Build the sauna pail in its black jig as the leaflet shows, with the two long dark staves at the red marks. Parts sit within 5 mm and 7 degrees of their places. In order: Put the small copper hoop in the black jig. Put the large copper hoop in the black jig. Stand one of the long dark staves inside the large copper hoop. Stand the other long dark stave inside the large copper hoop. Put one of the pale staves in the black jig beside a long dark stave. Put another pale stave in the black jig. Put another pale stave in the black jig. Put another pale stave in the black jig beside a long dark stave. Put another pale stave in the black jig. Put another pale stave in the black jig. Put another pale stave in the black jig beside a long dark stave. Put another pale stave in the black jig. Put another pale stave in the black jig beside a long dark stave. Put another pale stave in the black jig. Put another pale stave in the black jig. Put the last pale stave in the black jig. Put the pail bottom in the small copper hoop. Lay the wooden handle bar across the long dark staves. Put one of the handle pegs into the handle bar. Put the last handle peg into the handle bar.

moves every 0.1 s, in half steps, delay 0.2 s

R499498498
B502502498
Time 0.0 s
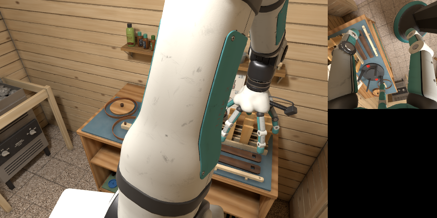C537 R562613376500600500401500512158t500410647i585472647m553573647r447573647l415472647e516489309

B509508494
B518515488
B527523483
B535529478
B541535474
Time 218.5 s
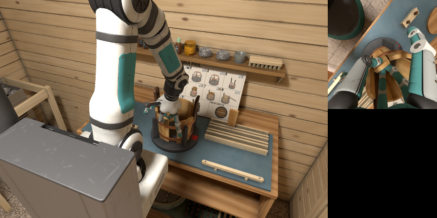C537 R500658439483596522556492582007t500488646i589471645m506509645r494509647l400468640e480519370

R502500499
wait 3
R501500497t500525482m491483488r510476482
R499502498t500511494m497492496r504489494
Rt500499500m501500500r499500500
R502500499
R502498499m500501500r499501500
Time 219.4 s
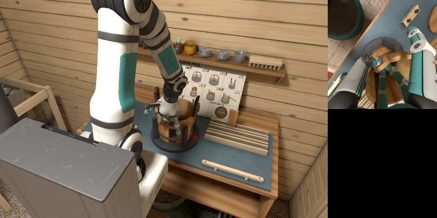C537 R500659440484596522557491581008t500487646i589471645m507510646r494509647l400468640e480519371

R501496497t500500499m500501499
R499482496t500499499i502500499m501502499r499502499l499500499
R498462494t500494499i507498497m504505500r496506499l496499497
R495432489t500490500i512496493m508509501r492510499l492497494
R493408486t500488500i513496492m508510501r492510500l491497493
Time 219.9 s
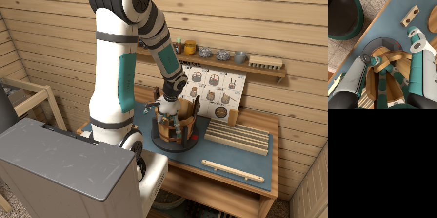C537 R500655439484596522557491581015t500483646i591471644m508513645r492512646l400468640e478518367

R496388483t500493501i513496491l492497493
R508380487498498497500i510497493
R546398503496496491500i507498495l496499496
R584426518494496487500i506498496
R611456531492494484500i505498496
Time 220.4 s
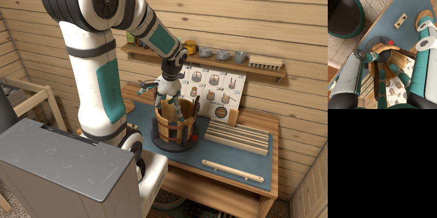C537 R502627437487597522556489582039t500473647i608465633m516522646r484522646l391465633e467515348

R621476536492494481500
R622488538494494480500
R624492537493492478500
R623498535493492478500
R621506536495494479500
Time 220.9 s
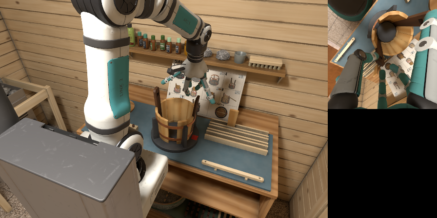C537 R534620446502599514549487586039t500473647i613463629m516523646r484522646l391465633e477517362

R621516536495494479500
R620528535497494481500
R617540534498494482500
R612552533498496482500
R596566527499496484500
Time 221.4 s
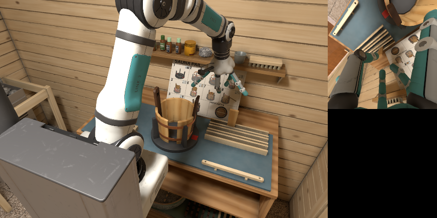C537 R567625456517598510541484590039t500473647i613463629m516523646r484522646l391465633e494524379

R572576521499496488500
R541580511500498493500
R517578503
R503564501
R499546498
